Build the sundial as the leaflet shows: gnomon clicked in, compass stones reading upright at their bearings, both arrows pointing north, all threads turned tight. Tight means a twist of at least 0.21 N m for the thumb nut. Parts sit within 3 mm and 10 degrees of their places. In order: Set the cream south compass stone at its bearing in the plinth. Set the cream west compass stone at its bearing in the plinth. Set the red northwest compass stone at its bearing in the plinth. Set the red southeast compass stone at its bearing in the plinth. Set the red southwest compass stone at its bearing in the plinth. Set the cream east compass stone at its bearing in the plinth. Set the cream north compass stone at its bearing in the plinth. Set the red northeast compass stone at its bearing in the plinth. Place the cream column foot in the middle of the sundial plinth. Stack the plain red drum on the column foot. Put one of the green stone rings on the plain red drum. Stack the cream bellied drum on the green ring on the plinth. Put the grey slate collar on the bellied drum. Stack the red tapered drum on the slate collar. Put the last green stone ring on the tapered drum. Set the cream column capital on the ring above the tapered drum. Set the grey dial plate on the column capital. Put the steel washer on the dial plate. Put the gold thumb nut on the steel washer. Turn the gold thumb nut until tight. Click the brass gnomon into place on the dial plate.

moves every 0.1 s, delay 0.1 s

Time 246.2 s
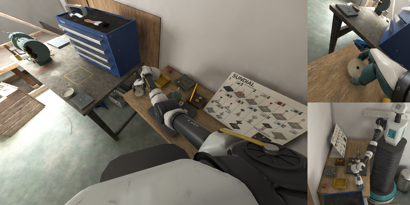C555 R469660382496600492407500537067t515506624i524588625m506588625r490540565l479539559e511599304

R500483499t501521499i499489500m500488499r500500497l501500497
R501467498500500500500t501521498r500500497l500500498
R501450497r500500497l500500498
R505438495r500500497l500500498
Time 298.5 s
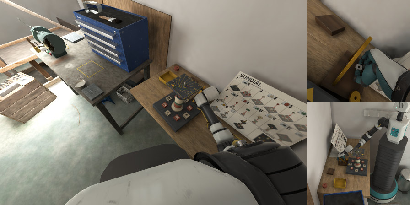C555 R592665367495600505570500571008t518530606i518562608m506543571r490540563l479539557e578619266

R499490500t500503499m500500497l501501498
R500489501m500500497r500500497l500500498
R500488502
R500489502m500500497r500501497l500500498
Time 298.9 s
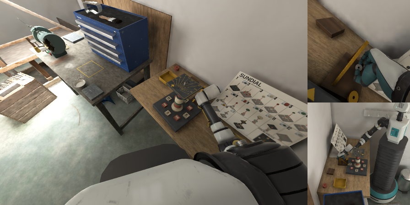C555 R592662368495600505571500571007t518530607i518561607m506544568r490540560l479540555e579618266

hold
hold
Ri500497499m500501499r500501499l500501499
hold
hold
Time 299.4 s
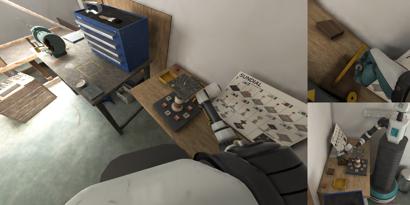C555 R592661368495600505570500571007t518530607i518561607m506544565r490541558l479540553e580618267

hold
hold
R499493500503496498500
R499489499506492497500
R500486499509487497500
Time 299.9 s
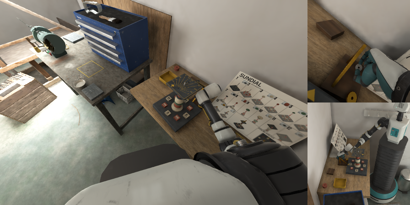C555 R593660368495600506569499572008t518530607i518561607m506544565r490542558l478541552e580617266

R500485499511484498500
R502473503509484501500
R502460506504486504500
R501448510497490508500
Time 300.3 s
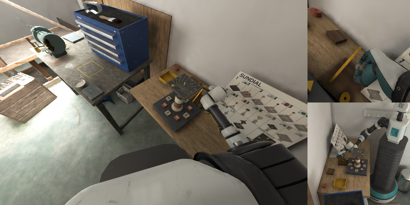C555 R593654369496598518554487583008t518530607i518561607m506544565r490542558l478541552e591612259

R497445510492493510500
R489445509489492510500
R480447507489489509500
R470452505490485508500
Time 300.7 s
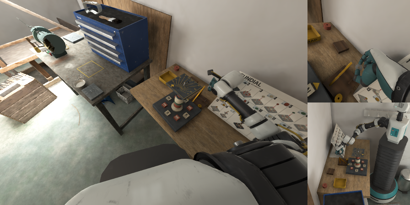C555 R590631372481598507542502591008t518530607i518561607m506545565r490542558l478541552e607590268

R463457502490482508500
R459461497490481510500
R459462493489481511500
R460465486488481512500
